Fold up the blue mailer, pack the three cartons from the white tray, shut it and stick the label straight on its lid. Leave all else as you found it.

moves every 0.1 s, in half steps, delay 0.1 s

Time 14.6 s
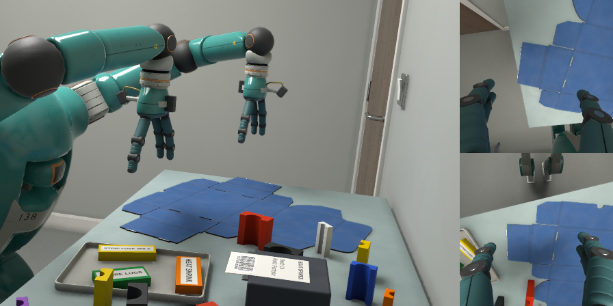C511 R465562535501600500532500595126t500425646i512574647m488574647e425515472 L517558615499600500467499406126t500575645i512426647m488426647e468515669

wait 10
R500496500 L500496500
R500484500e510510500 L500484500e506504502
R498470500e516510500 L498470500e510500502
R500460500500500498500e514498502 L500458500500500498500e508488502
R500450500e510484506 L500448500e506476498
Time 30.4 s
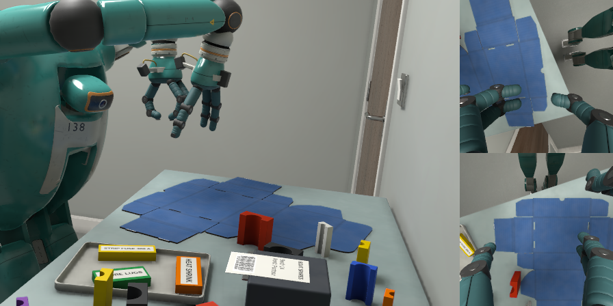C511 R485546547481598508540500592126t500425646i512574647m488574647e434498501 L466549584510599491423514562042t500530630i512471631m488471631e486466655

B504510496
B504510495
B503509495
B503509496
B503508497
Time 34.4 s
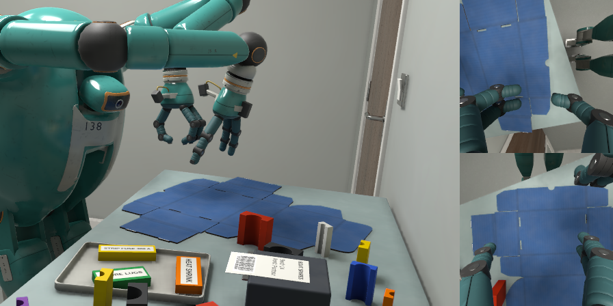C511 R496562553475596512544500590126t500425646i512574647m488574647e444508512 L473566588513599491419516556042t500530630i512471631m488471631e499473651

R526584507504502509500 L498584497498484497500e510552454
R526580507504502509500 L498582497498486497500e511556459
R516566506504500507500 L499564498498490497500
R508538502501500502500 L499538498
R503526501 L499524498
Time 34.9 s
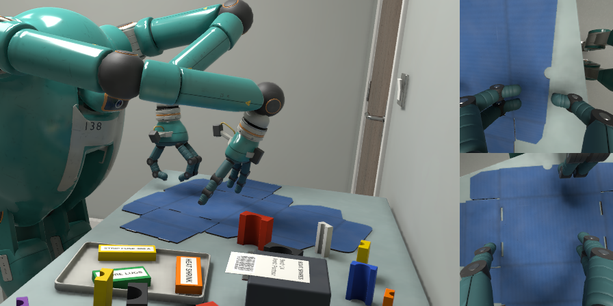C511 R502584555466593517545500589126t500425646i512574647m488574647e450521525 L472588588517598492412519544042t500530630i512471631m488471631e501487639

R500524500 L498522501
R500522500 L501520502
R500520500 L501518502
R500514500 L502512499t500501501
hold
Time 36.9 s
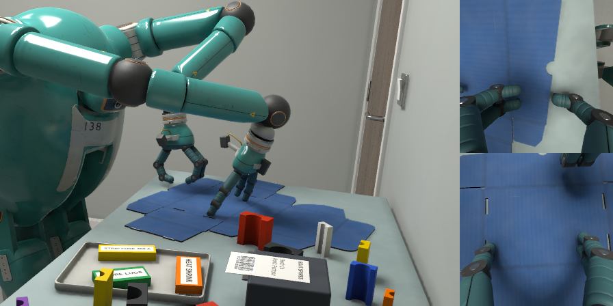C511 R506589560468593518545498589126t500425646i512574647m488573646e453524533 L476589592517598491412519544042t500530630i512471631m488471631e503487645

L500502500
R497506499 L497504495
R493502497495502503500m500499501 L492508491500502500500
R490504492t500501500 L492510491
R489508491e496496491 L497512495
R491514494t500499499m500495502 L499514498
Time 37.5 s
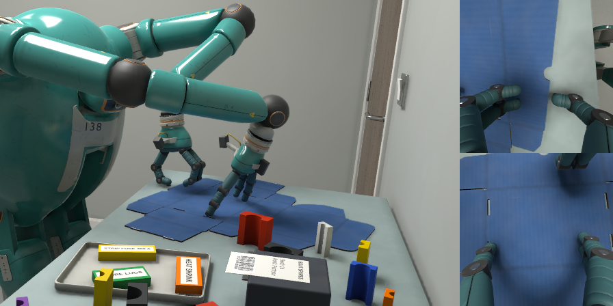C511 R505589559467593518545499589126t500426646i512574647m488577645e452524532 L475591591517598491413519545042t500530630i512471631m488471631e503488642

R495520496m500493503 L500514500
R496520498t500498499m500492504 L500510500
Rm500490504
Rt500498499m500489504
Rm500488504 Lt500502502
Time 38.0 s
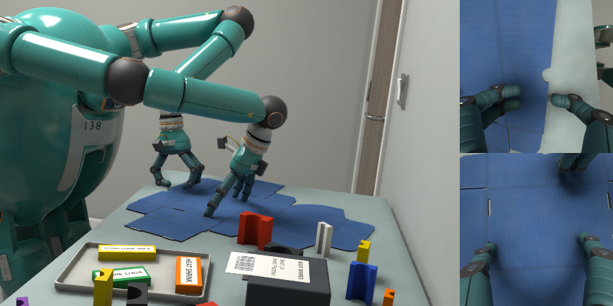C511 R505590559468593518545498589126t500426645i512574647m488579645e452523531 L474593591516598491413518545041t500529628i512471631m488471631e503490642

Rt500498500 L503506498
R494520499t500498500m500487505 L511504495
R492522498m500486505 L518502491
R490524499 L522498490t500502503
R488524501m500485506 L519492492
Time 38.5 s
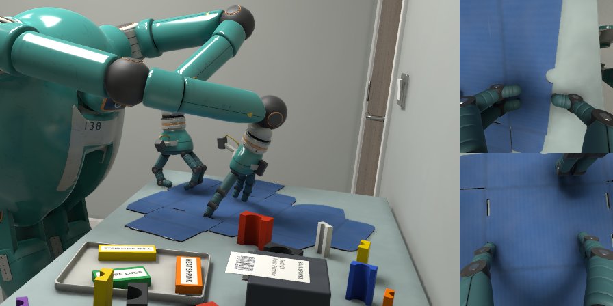C511 R505590559469593518546498589126t500425646i512574647m488578645e452524530 L476592590516598491413518545042t500530629i512471631m488471631e503490642

R486526500m500484506 L516486494
R484528501 L513480494
Rm500483506 L513476494t500495499
Rm500482506 L516474492t500493497
L520472491t500491496
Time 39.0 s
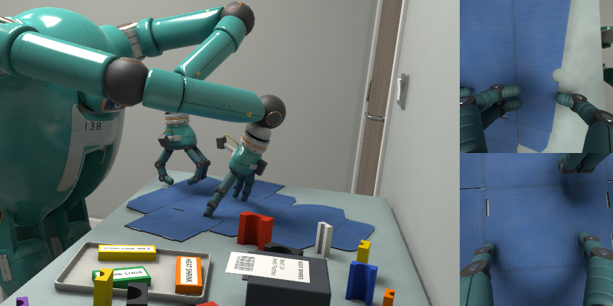C511 R505590559470594518546498589126t500425645i512574647m488578645e451523529 L478588589516598491413518545050t500537633i512471631m488471631e503486644

Rm500481507 L524470489t500489496
Rm500480507 L527470487t500487495
Rm500479507 L530470484t500485494e492476510
L527480487t500483493
Rm500478506 Lt500482493
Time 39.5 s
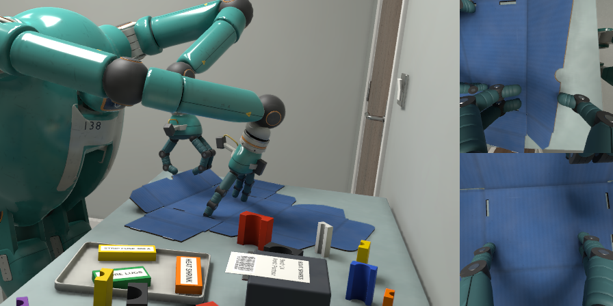C511 R505590559470594518546498589126t500424645i512574647m488577646e451523529 L480581587516598492413518545050t500538631i512471631m488471631e502482646

R486528500 Lt500482494
Rm500477506 Lt500484496
Rt500501500 Lt500485498
hold
R488526496t500502501m500477507 L527496487t500492503
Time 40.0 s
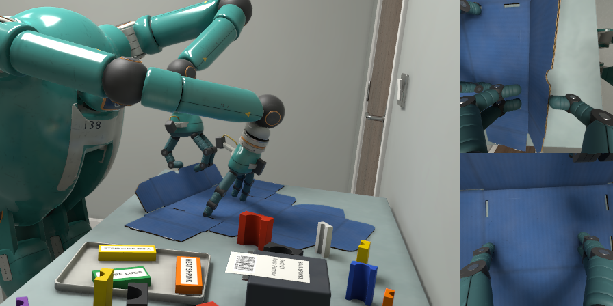C511 R504590560470594519545497589126t500423645i512574647m488575646e451523529 L481580587516598491413518545035t500523622i512471631m488471631e501481647

R492526496 L538486482t500498505i500503500m500503500
R494524494 L543482478496500493500t500505506i500503499m500503499
R496524493 L543482478494500487500t500503505i500507498m500507498
R497522492494502506500t500503502 L540490480490500478500t500496501i500511496m500511496
R499522491m500477507 L538500482485500471500t500489498i500513495m500513495
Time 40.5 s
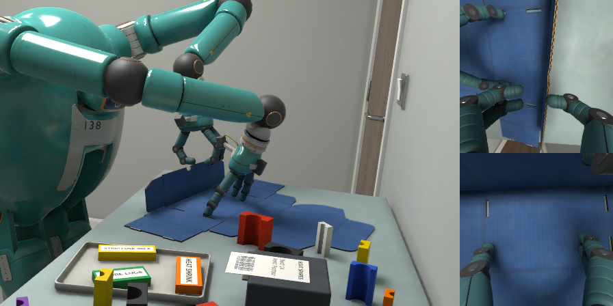C511 R504589560469593519545496589126t500423645i512574647m488574647e451524530 L490575583525596487415528544028t500522626i512478629m488478629e500478648

Rt500504502m500477506 L537512483484500470500t500489497i500511496m500511496
R498522489 L535518481487500473500t500490497i500509497m500509497e502514477
Rt500504501 L535524481491500482500t500493499i500506500m500506500e503518479
Rt500505501 L535526481495500489500t500492498i500507499m500507499e505522487
L527520487496500493500t500493499i500507499m500507499e504518492
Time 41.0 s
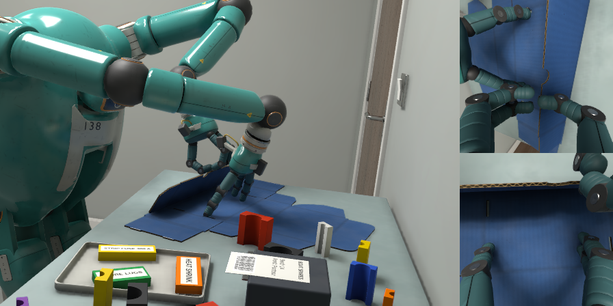C511 R504589560468593519545497589126t500423645i512574647m488574647e452524530 L498579579543588478422548540003t500510623i512490625m488490625e501481644

L513508494t500495500i500505500m500505500
Rt500505502 L489490505502500503500t500500502i500501501m500501501
R499520491 L469470518504502507500t500505505i500496504m500496504
Rt500506503 L465464523506504508500t500515507i500486505m500486505
L471466525504508509500t500509506i500493504m500493504
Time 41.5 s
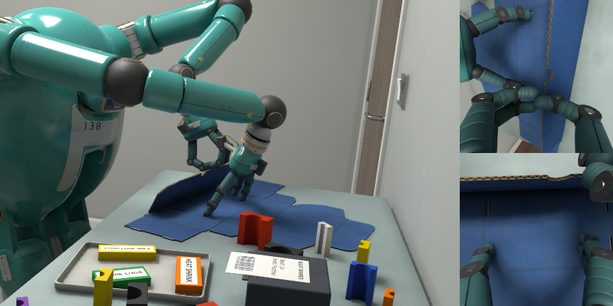C511 R504589560468593519545497589126t500424645i512574647m488574647e452524530 L494574581541588478422547542002t500510626i512491628m488491628e500478646

L479474526504512509500t500516505i500488502m500488502
L485478532507516510500t500505502i500498501m500498501
L499486549508522509500t500510500i500490500m500490500
Rt500506503m500476506 L514494568507528507500t500499499i500499500m500499500e497482596
L522500579507532507500t500507500i500491500m500491500
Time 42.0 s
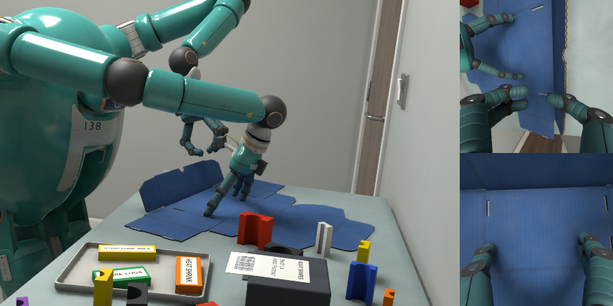C511 R504589559468593519545497589126t500424645i512574647m488574647e452524530 L492569593531592477428539557028t500523630i512479630m488479630e499472663

Rt500507502 L524502583507534507500t500499500i500499500m500499500
L524504583507534507500t500509500i500491500m500491500
L522502579507534507500
L517502551506524506500
L509502520
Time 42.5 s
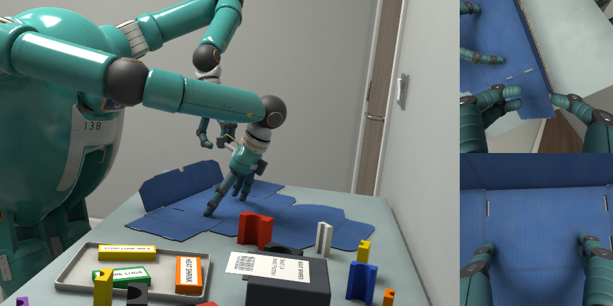C511 R505589559468593519545497589126t500425645i512574647m488574647e452524530 L497569613518595474445532578043t500531629i512471631m488471631e494474691

hold
hold
hold
hold
Rt500506503 L505504497
hold
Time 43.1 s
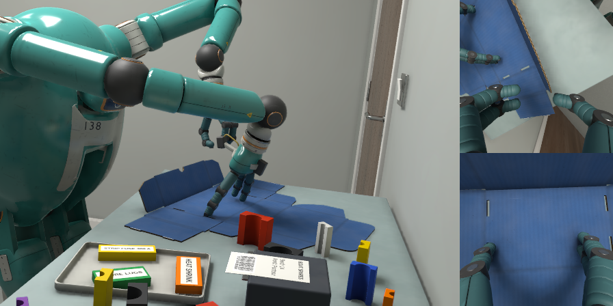C511 R505589559468593519545497589126t500425645i512574647m488574647e452524530 L497569613518595475446531578046t500532629i512470631m488470631e494474691

hold
hold
Rm500476505 L501534497500502500500t500501501e513512487
L501566497500504500500t500498500i500503499m500503499e525528473
L501580497500504500500t500498500i500502500m500502500e532544472
Rm500476506 L503574493500506500500i500503499m500503499e529544471
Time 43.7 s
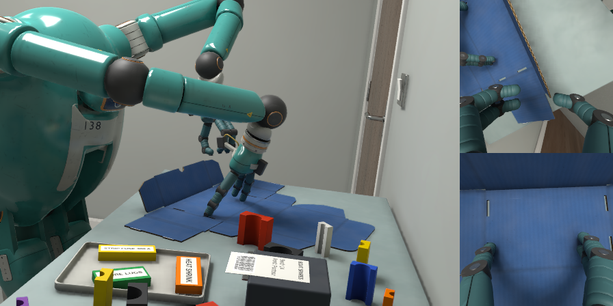C511 R505589559468593519545497589126t500425646i512574647m488574646e452524530 L497578613517595475447531579044t500532630i512471630m488471630e498479686

L518554483500510500500t500491497i500508498m500508498e522530471
Rt500506502 L532532476500516500500t500494500i500504501m500504501
L533514478500526500500i500504501m500504501e505506487
L528500481500532500500t500498501i500503501m500503501e501506502
Rm500476507 L522494483498536501500t500500499i500502499m500502499
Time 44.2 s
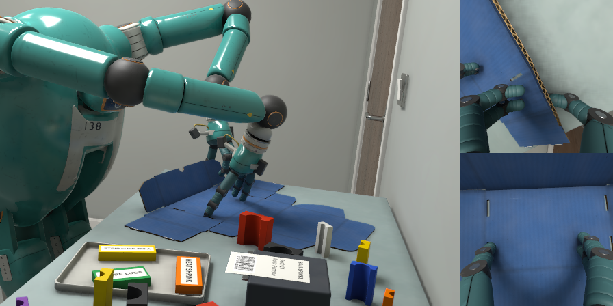C511 R505589559468593519545497589126t500425646i512574647m488574646e452524530 L501588609514595473458531585032t500525629i512476630m488476630e502483681

L519492482497538499500t500494496i500506497m500506497
L517490479496538498500t500488493i500510495m500510495
L512490475497538499500t500488494
Rt500505501 L508490473497538499500t500491496
L504490471496538501500i500503499m500503499
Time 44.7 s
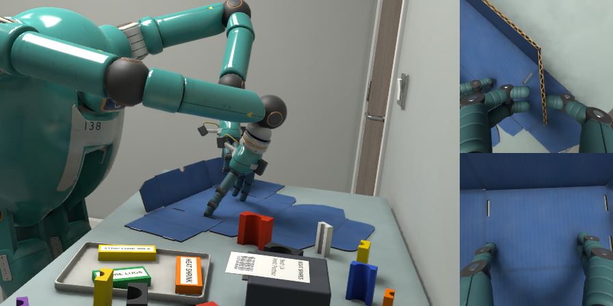C511 R505589559468593519545497589126t500425646i512574647m488574647e452524530 L505585603503594467492533594012t500515624i512486626m488486626e502483680

L500492468496538501500t500493500i500507500m500507500
Rt500505502 L497494466496538501500t500506506i500494505m500494505
L490498463496538501500t500509507i500493505m500493505
L482500462494538502500t500511506m500492504
Rm500477506 L470504460494536502500t500507504m500496502
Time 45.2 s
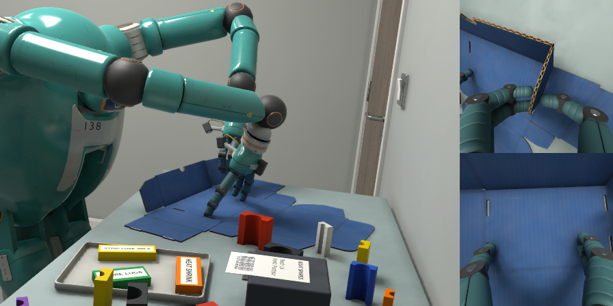C511 R505589559469593520545496589126t500425645i512574647m488574647e451524530 L503583594490593463524538589018t500519629i512484630m488484630e504488677

L462508458496530501500m500499501e510514464
L453514466498516501500t500501501e507500459
L453518476498502501500t500499500e502492463
L469514490t500498499
Rt500505503 L493504497t500497498
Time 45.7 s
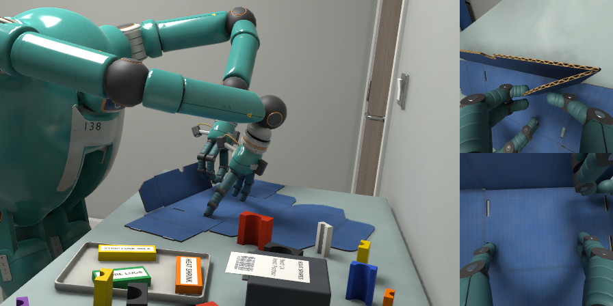C511 R505589559468593520545496589126t500425645i512574647m488574647e452524530 L493586587483591463538541583025t500524632i512482630m488482631e505489669

L521494503t500497498
L544484504t500497498
Rm500478506 L553478510t500497499
L549476515503502501500t500500499i500497500m500498499
L542472523506506498500t500502500
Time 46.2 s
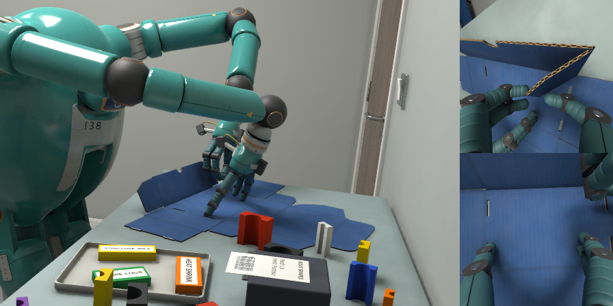C511 R505589559468593519545497589126t500425646i512574647m488573647e452524530 L500582588483591463538541583021t500519630i512482630m488482631e505490674

Rt500505501 L533466528507508496500t500502500i500498500m500498500
R496522493489502495500 L531452528507506496500
R492524496484502487500 L534444523508502497500t500503500i500497500m500497500e487468516
R491524494483504482500 L554470509509500496500m500497500
R491524494484504484500 L579504500511500495500t500503500i500497500m500496500
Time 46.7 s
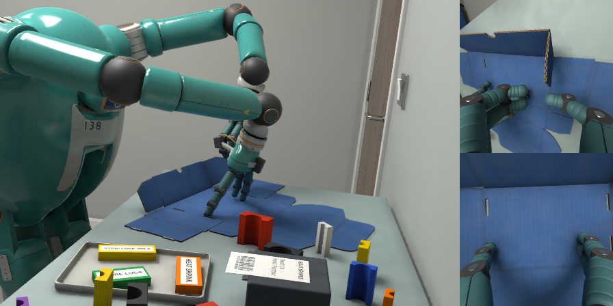C511 R504589560477596515545497589126t500425645i512574647m488574647e449522523 L509570595485594469543534583027t500522629i512479630m488479631e503485679

R492524496484502484500t500504502m500479505 L590522495513500494500t500504500i500497500m500496500
R489524495484502484500 L594524492513500494500i500497500
R489526495486502483500 L588526491513500494500t500505500i500495500m500496500e511524449
R488526493486502483500t500505502 L582534493511500495500t500503500i500497500e510528447
R488526493486502483500 L560554493508500494500t500503500i500497500m500497500e510538454
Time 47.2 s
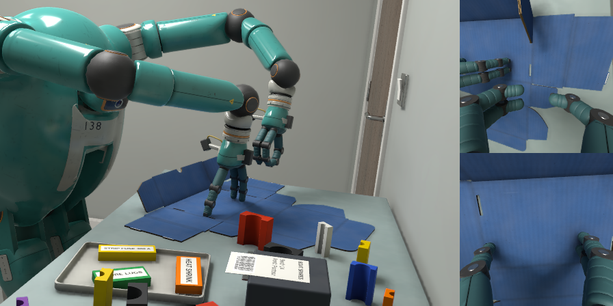C511 R504590560496600504545498589126t500424645i512574647m488572647e445519515 L532576594489597480545523586037t500528629i512474631m488474631e506492666

R488526493489502483500m500481505 L539570493i500498500m500498500e509544463
R488526493494502492500m500482505 L518550495502500496500e505528479
Rt500505502
R493526493499502503500m500485504 L502502499
Rm500486504
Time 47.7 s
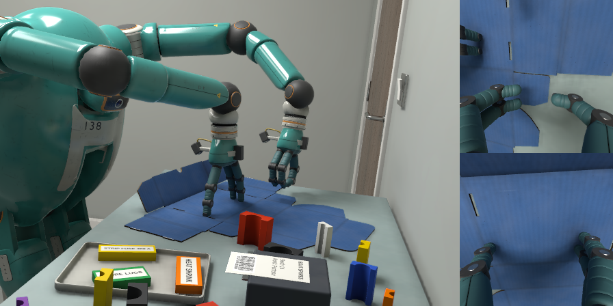C511 R504590560508600497545499589126t500425645i512575646m488570648e444518513 L539587593491598483545519587042t500530629i512471631m488471631e508499661

Rm500487504
Ri500498501
Rm500488504 L502508499
Rm500489503 L503522498
L501530494
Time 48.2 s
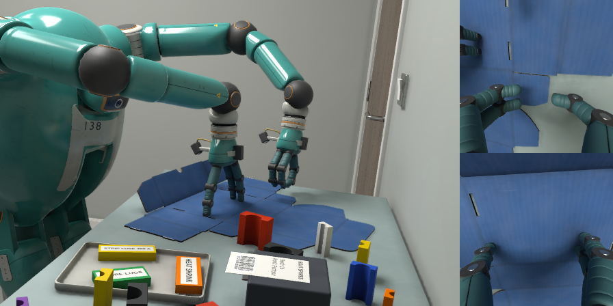C511 R504590560508600497545499589126t500425646i512575646m488570648e444518513 L539588593492598483545519587042t500530629i512471631m488471631e508500661

Rm500490503 L498530494
Ri500497501m500491503 L497522488
Rt500504502 L493510483
Rm500492502 L493498483
Rm500493502 L496492486
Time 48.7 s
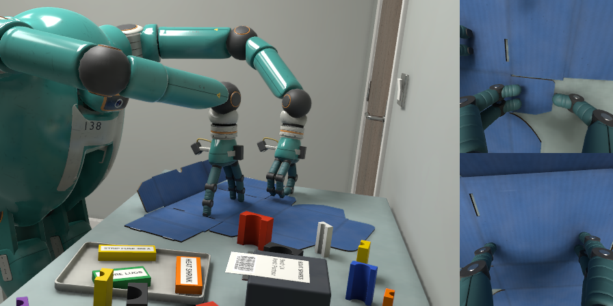C511 R504590560508600497545499589126t500425646i512575646m488570648e444518513 L538592591492598483545519587045t500533630i512471631m488471631e508502658

Rm500494502 L494484487
Ri500497502m500495502 L494474487t500495499
L493468483t500493499
Rt500503501i500496501m500496501 L489464476t500492498e495476489
Ri500496501 L484462470t500491498e494474484
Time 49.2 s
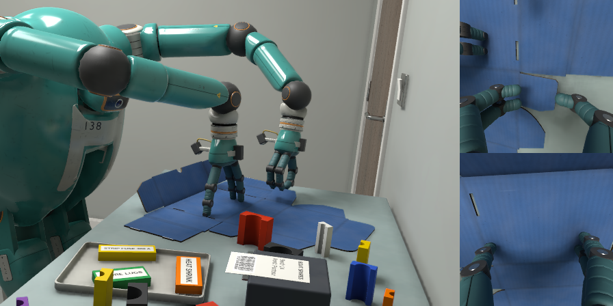C511 R504590560508600497545499589126t500425646i512575647m488571648e444518513 L537587590492598483545519587047t500535631i512471631m488471631e508500658

Ri500496501m500497501 L480464463t500490497e495478479
Rm500499501 L480474456494500506500t500497500i500501500m500501500
L481484450485502510500t500497500i500503499m500503499
Rm500500501 L481500450476502514500t500497501i500505499m500505499
Rt500504502m500501500 L483516453471500515500
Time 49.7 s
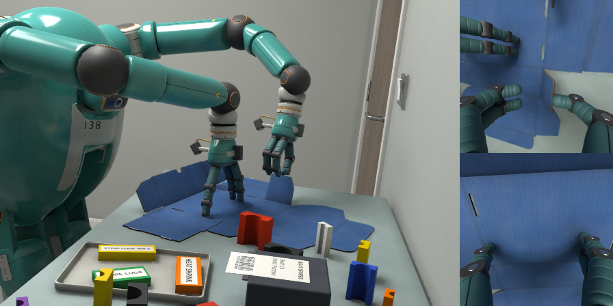C511 R503590560508600497545499589126t500425645i512574646m488571648e443518513 L532577579487596474545529585038t500528625i512473630m488474630e507496656

L483528456474500515500t500499503i500504499m500504499
Rm500501499 L481530457481500511500t500499502i500504499m500504499
Ri500496502m500502499 L482524459489500505500t500499500i500502500m500503500e500520483
L483530463t500498500i500502500
Rm500503499 L489528473498500501500t500498500i500502500m500502500
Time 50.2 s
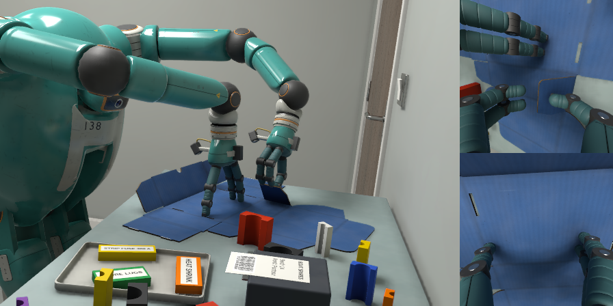C511 R503590560508600497545499589126t500425646i512575646m488571648e444518512 L527584568480590462542543580031t500526628i512478629m488479630e508505653

Ri500495502 L497516488t500497500i500503500m500502500
Rm500503499 L505498504t500498501i500499501m500498501
Rm500503498 L511480517
Rm500503498 L516474528502500499500t500500502
Ri500494502 L520476533504500499500
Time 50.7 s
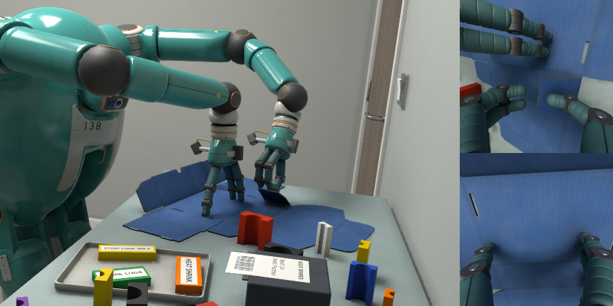C511 R503590560507600497545499589126t500425646i512575646m488574646e444518513 L528582570481590461542543580029t500524629i512478630m488478630e508504655

Rm500501500 L522482536508500497500
L523486538511500495500e498474511
Rm500499501 L520498533517502496500t500497499i500501500m500501500
L518514519526504502500t500494497i500503499m500503499
L516524509532504505500t500496499i500503500m500503500
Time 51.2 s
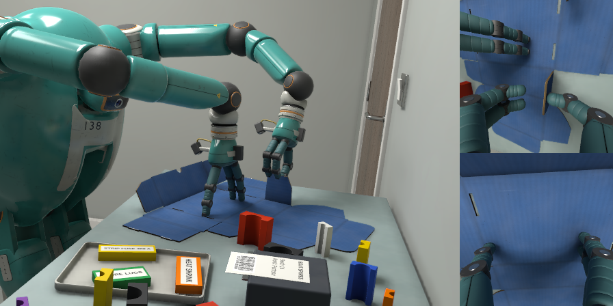C511 R503590560507600497545499589126t500425645i512575646m488575646e444518513 L533580579482595474544532584027t500522629i512478630m488478630e507500655

L513526505533506507500t500499500i500501500m500501500
L511520505525504505500t500498499i500502499m500503499
L508514504515502504500t500498501i500504501m500505501
Ri500493502 L507508503508502502500t500497501
L503504501506500501500t500497501i500504501m500504501
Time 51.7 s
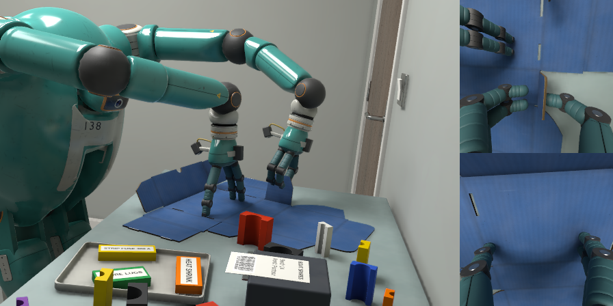C511 R503590560507600497545499589126t500425645i512575646m488575646e444518513 L535584581477597493546517587019t500518629i512483630m488483631e506505642

Ri500493503 L503504501504500502500t500497500i500505500m500505500
L506504501504500502500t500497500i500505500m500506500
L504504499504502502500t500497500i500505500
L503504501504502502500t500497500i500505500m500505500
L503504501t500496500i500505500m500506500
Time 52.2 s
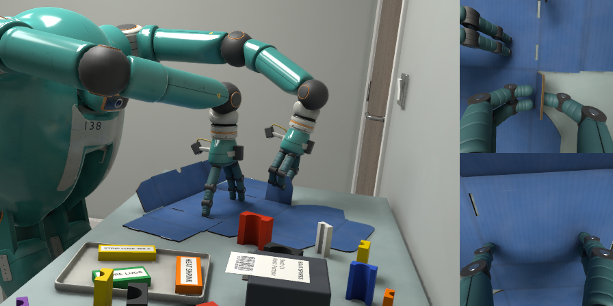C511 R503590560507600497545499589126t500425645i512575646m488575646e444518513 L536584581476597497546514588008t500514630i512489631m488490631e505506639

Lt500496500i500505500m500506500
Lt500496500i500505500
Lt500500499i500501499m500501499
Ri500492503 Lt500497497i500502498m500503497
Lt500494495i500504497m500506496
Lt500492495i500506497m500507496
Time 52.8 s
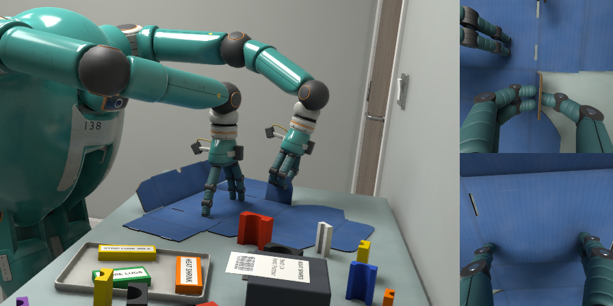C511 R503590560507600497545499589126t500424645i512575646m488575646e444518513 L536584582475597497546514588000t500511629i512494630m488494631e505507639

Li500505497
Lt500492496i500505497m500508496
Li500506497
L503502501
hold
R496526498
R498526504i500491503 L503502505
